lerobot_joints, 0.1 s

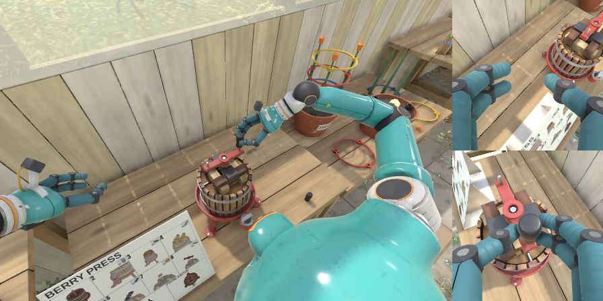R joints 60 75 -28 123 -81 59 -98, 444 -124 399, 33 67 -66, 92 -39 6, 16, tips 0 -16 144, 12 19 146, -12 16 146. L joints 61 113 -36 112 -40 51 -123, 447 304 493, 50 -59 -64, -77 -64 -1, 37, tips 0 28 145, 12 -26 146, -12 -26 146. Torso joints 476. Base. Camera 58 182 905, 55 -35 -75, -55 -84 -1
{"right_j1.pos": 59.5, "right_j2.pos": 74.7, "right_j3.pos": -28.3, "right_j4.pos": 123.4, "right_j5.pos": -81.4, "right_j6.pos": 59.5, "right_j7.pos": -98.5, "right_grip.pos": 13, "right_thumb_x.pos": 0.0, "right_thumb_y.pos": -15.6, "right_thumb_z.pos": 144.3, "right_index_x.pos": 11.5, "right_index_y.pos": 19.0, "right_index_z.pos": 146.4, "right_middle_x.pos": -11.5, "right_middle_y.pos": 16.1, "right_middle_z.pos": 145.8, "left_j1.pos": 61.1, "left_j2.pos": 112.8, "left_j3.pos": -36.3, "left_j4.pos": 112.1, "left_j5.pos": -40.5, "left_j6.pos": 51.3, "left_j7.pos": -123.2, "left_grip.pos": 29, "left_thumb_x.pos": 0.0, "left_thumb_y.pos": 27.6, "left_thumb_z.pos": 145.1, "left_index_x.pos": 11.5, "left_index_y.pos": -26.5, "left_index_z.pos": 146.4, "left_middle_x.pos": -11.5, "left_middle_y.pos": -26.5, "left_middle_z.pos": 146.4, "t1.pos": 476.1, "forward.pos": 0.0, "left.pos": 0.0, "turn_left.pos": 0.0}

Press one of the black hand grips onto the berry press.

{"right_j1.pos": 58.9, "right_j2.pos": 74.7, "right_j3.pos": -28.4, "right_j4.pos": 123.4, "right_j5.pos": -81.7, "right_j6.pos": 59.1, "right_j7.pos": -98.8, "right_grip.pos": 1, "right_thumb_x.pos": 0.0, "right_thumb_y.pos": 24.9, "right_thumb_z.pos": 115.6, "right_index_x.pos": 11.5, "right_index_y.pos": -18.1, "right_index_z.pos": 125.3, "right_middle_x.pos": -11.5, "right_middle_y.pos": -17.8, "right_middle_z.pos": 126.6, "left_j1.pos": 61.1, "left_j2.pos": 112.8, "left_j3.pos": -36.3, "left_j4.pos": 112.1, "left_j5.pos": -40.5, "left_j6.pos": 51.3, "left_j7.pos": -123.2, "left_grip.pos": 29, "left_thumb_x.pos": 0.0, "left_thumb_y.pos": 27.7, "left_thumb_z.pos": 145.1, "left_index_x.pos": 11.5, "left_index_y.pos": -26.6, "left_index_z.pos": 146.3, "left_middle_x.pos": -11.5, "left_middle_y.pos": -26.6, "left_middle_z.pos": 146.3, "t1.pos": 476.1, "forward.pos": 0.0, "left.pos": 0.0, "turn_left.pos": 0.0}
